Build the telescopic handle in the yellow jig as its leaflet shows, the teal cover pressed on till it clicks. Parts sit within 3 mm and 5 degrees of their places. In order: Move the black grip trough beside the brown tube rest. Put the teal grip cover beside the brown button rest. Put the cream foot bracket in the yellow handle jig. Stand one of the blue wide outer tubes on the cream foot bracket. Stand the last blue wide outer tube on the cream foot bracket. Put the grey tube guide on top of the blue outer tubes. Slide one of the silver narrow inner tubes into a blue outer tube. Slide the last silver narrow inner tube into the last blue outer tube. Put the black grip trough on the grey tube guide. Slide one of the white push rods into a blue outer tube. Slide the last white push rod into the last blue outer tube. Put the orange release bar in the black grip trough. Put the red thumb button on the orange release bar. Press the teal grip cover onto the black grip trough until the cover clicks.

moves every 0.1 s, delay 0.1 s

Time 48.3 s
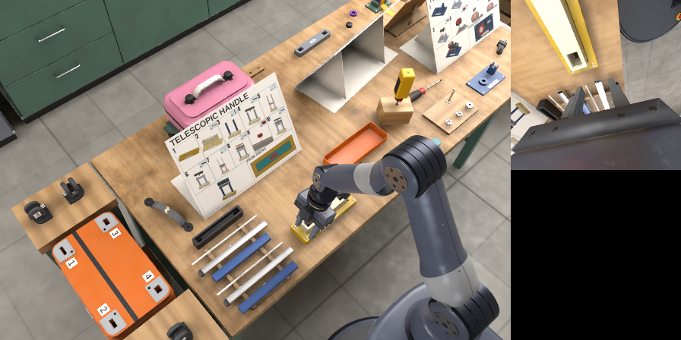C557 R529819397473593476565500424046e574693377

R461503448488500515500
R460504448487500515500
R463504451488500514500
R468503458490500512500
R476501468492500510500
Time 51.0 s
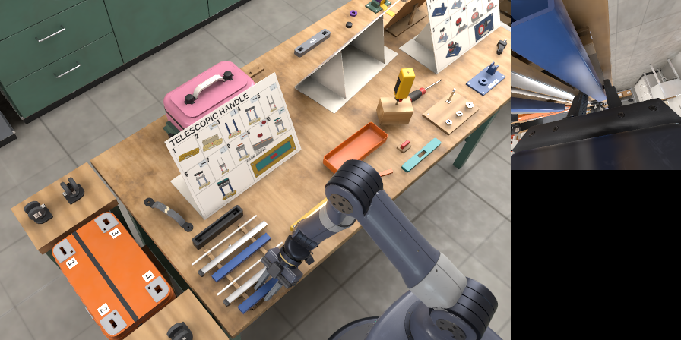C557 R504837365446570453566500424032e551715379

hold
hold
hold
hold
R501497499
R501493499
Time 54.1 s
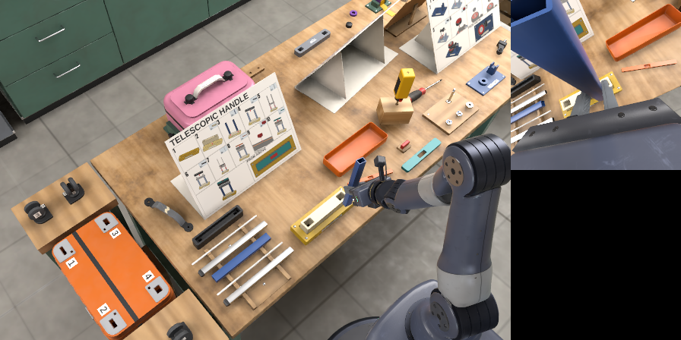C557 R570803434460572556584504554023e601682374

R505506501504488499500
R503503500502493499500
hold
R501500500
hold
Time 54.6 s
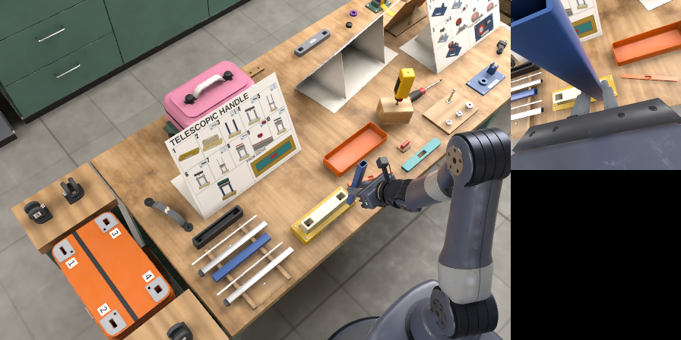C557 R572805435454571554576500565023e604684378

hold
R498500502
R496501504
R494502507
R492502510
R492503511
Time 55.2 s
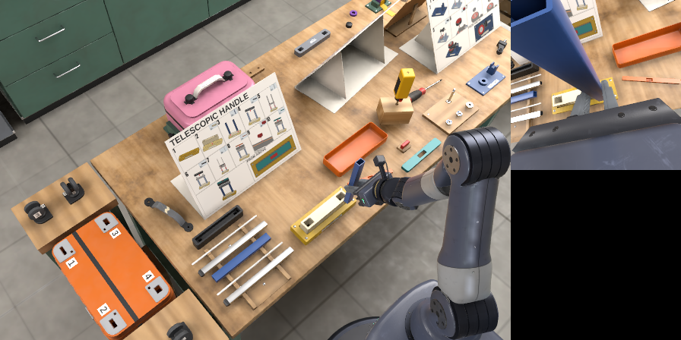C557 R569806438454571554576500565023e602685380

R492504511501500500500
R494505507
R495505505
R497505503
R498505502
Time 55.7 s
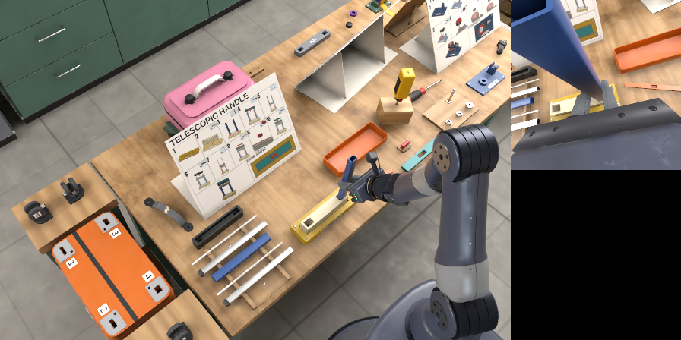C557 R566809442454571554576500565023e599688384

R499504502
R500505501
R501508499
R501510499
R501511499
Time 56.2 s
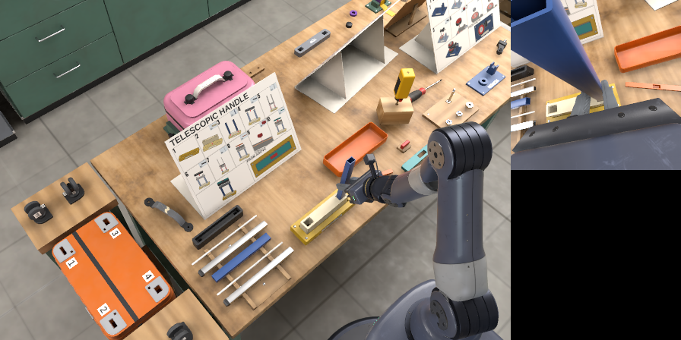C557 R566814442454571554576500565023e598691387

R501512499
R501511499
R501510499
R500507499
R500504499
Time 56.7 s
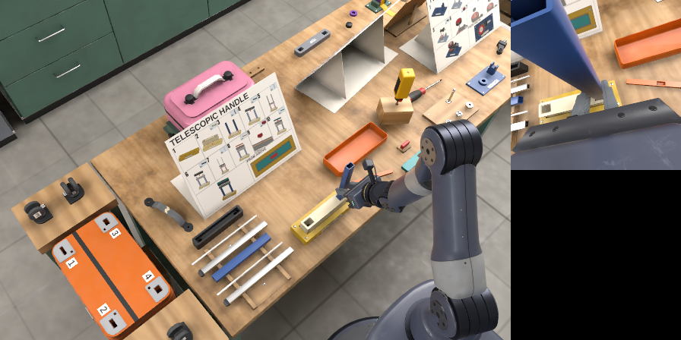C557 R566819442454571554576500565023e597696392

hold
hold
R500502500499500500510
R500502500499500500509
R500500500
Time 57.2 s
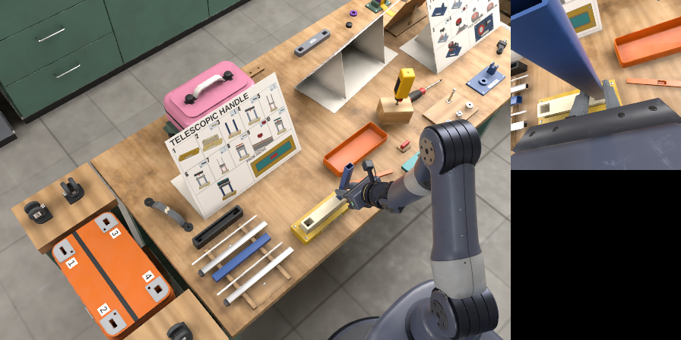C557 R566819442454571554576500565033e597696393

hold
R502497498
R504494496
R507489492501499500500
R510482488
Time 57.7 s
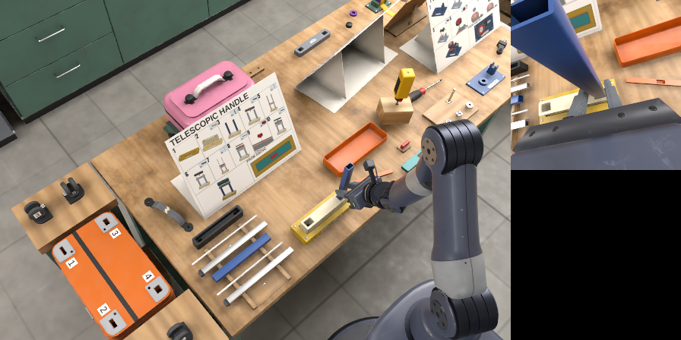C557 R567817440454571554576500565032e598694391

R512476484503498500500
R511472481506496500500
R507470481511492499500
R502468481516488499500
R497467482519486499500
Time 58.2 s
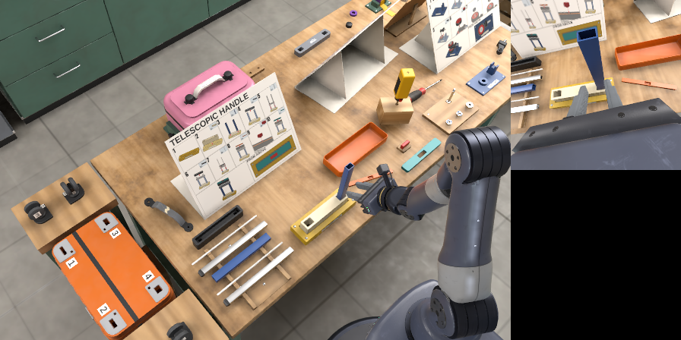C557 R572802431448562559568488573032e605684378

R492467483522484498500
R488467484523484498500
R485467483523483498500
R482467483524483499500
R480469482524483499500
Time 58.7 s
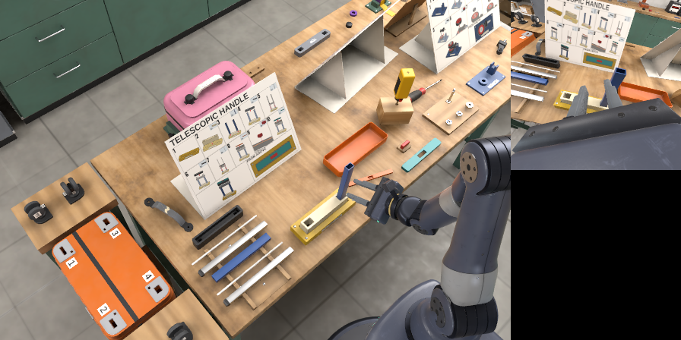C557 R564782420429535561540449576032e607679370

R477471481523483499500
R476472481523483499500
R475474480524483498500
R474477479523484498500
R473479478523483499500
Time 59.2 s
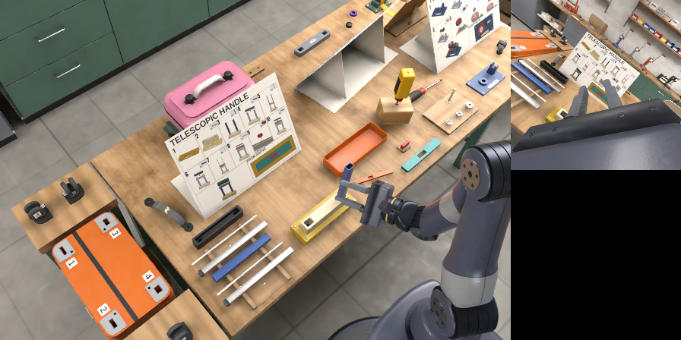C557 R550768409413514547516418555032e605678366

R473482478523483499500
R473486479523483499500
R472488478523483498500
R472491478523483498500
R473494477523483499500
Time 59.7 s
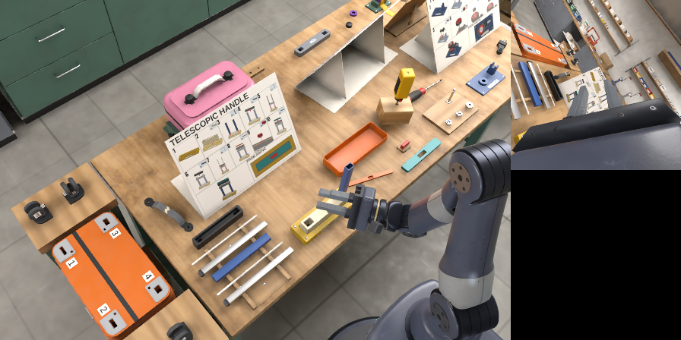C557 R535762397402502521501402517032e600679367

R473498479523483499500
R474502480523484498500
R474505480523483498500
R476508481522483498500
R476512482523483498500
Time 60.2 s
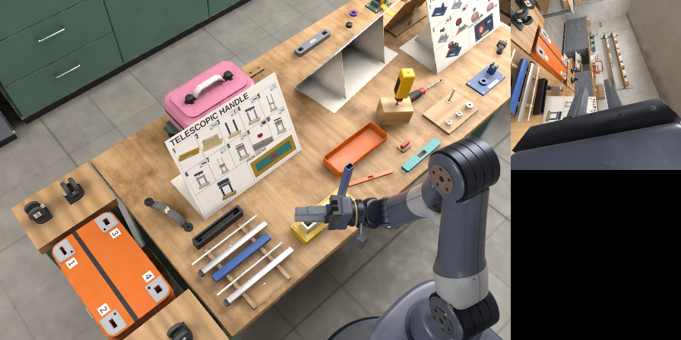C557 R520764386401503490499403474032e592682370

R477516484523483498500
R478519486523484498500
R479521488523484499500
R479524490523483498500
R480527492523483498500
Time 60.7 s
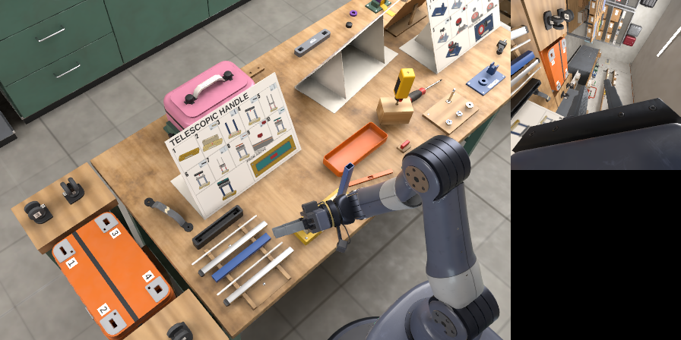C557 R509774380407515466509421439032e581688375

R481529494523484498500
R481532497523484498500
R482533500523484498500
R483535502523483498500
R483536504523484498500
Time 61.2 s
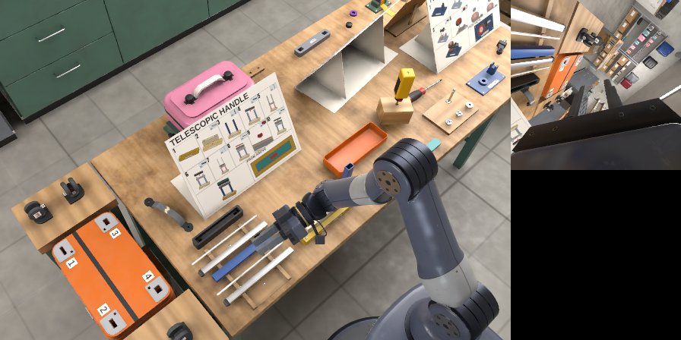C557 R498792379422537450531452418032e570697379

R483537507523484498500
R483537509523484498500
R483537512524484498500
R484535512522485498500
R485530512519487499500
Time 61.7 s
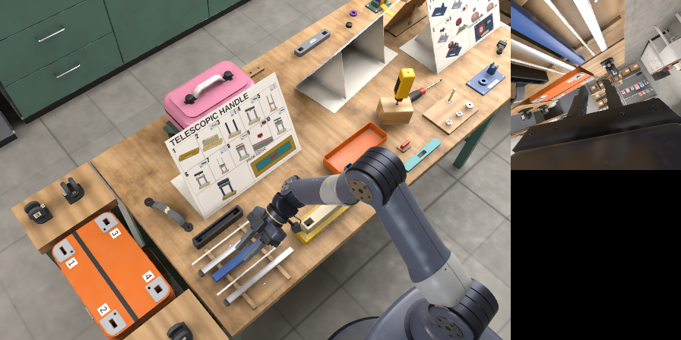C557 R488813385440562450555487418032e559708381

R488523510515490499500
R493515507511493499500
R497508504506496500500
hold
R501499500501500500500
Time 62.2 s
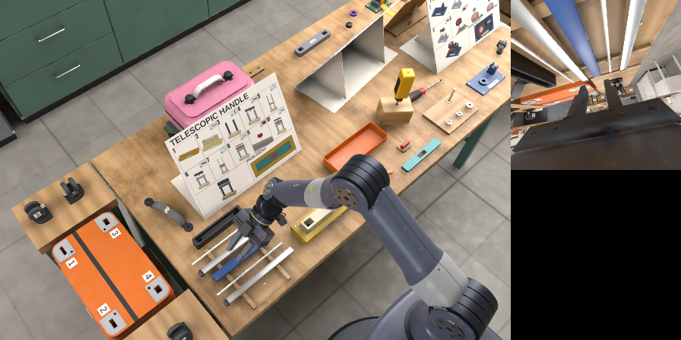C557 R484821388446571454565500424032e554713381

R501498500
hold
R501502500
R501506500
R501511500
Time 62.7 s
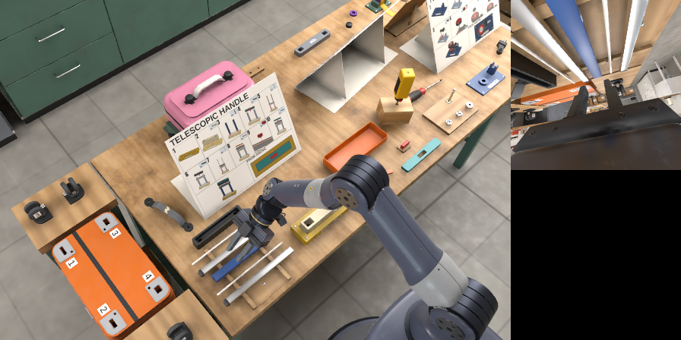C557 R484822389446571455565501424032e554714382

R502517499
R502522499
R502523500500501500500
R502522500
R501517500
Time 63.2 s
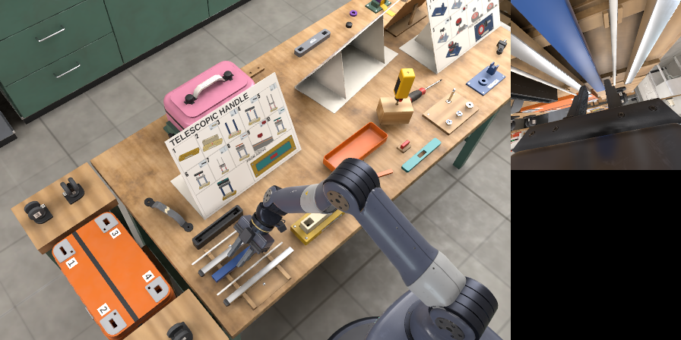C557 R484833389446571455564500424032e551722385

R501512500
R501507499
R501504499
hold
hold
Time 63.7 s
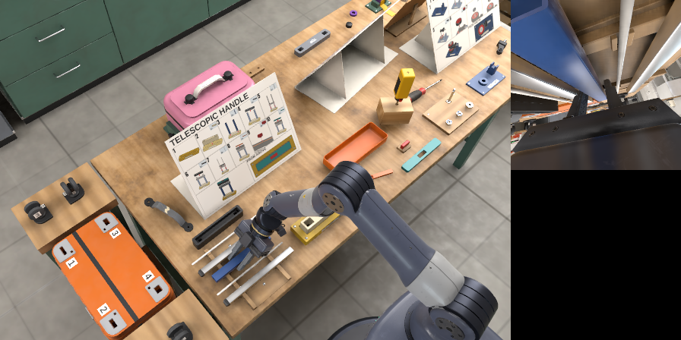C557 R484838388446571455564501423032e549725385

hold
R501499500500500500468
hold
hold
hold
R501496500
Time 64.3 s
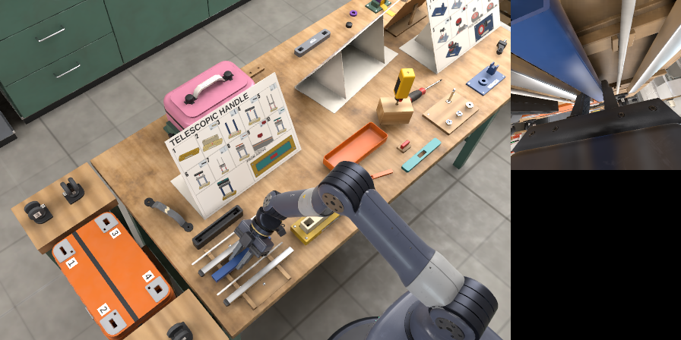C557 R484838388446571455564500423023e549725385

R501493500
R501487499
R501480498499501500500
R500473496496503501500
R499469493492505501500
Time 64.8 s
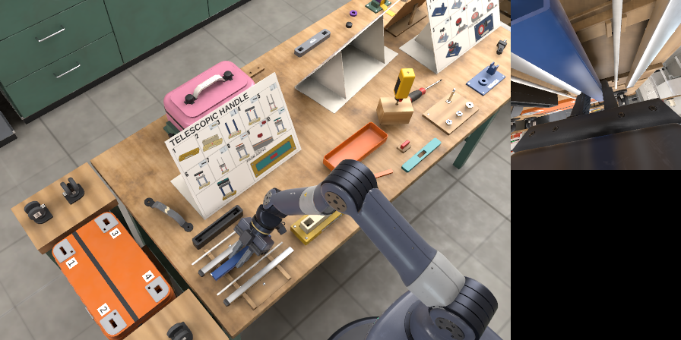C557 R484829388445570455563499422023e551719384

R499468489487509501500
R497468486482512502500
R496468486479515502500
R495468488477516502500
R495466491477516502500
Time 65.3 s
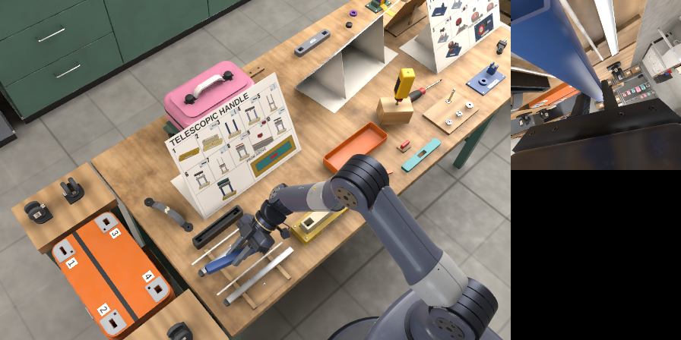C557 R481813381431552449543472414023e555712381

R496467495477516502500
R496467499477516503500
R497469502477516503500
R497469505477516502500
R498470507477516502500
